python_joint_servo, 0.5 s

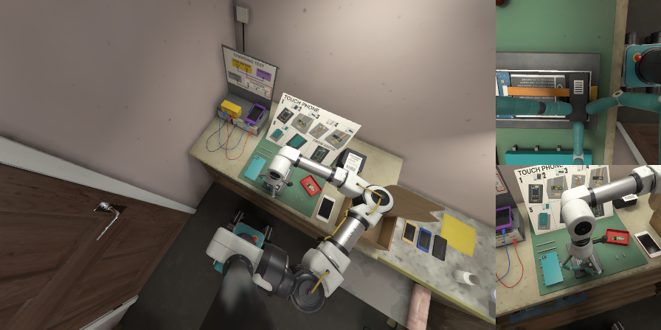R joints 97 26 -95 113 -92 86 120, 401 12 820, 0 0 -100, -84 54 0, 21, tips 0 -16 166, 15 10 166, -15 9 167. Torso joints 257. Camera 133 20 1755, 32 16 -93, 45 -89 0
arm.servo_j([1.694, 0.446, -1.660, 1.975, -1.609, 1.497, 2.101])
arm.gripper.move(0.021)
arm.move_thumb(0.000, -0.016, 0.166)
arm.move_index(0.015, 0.010, 0.166)
arm.move_middle(-0.015, 0.009, 0.167)
torso.move(0.257)

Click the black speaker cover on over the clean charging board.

arm.servo_j([1.694, 0.447, -1.659, 1.975, -1.609, 1.497, 2.100])
arm.gripper.move(0.033)
arm.move_thumb(0.000, -0.023, 0.168)
arm.move_index(0.020, 0.011, 0.167)
arm.move_middle(-0.020, 0.012, 0.167)
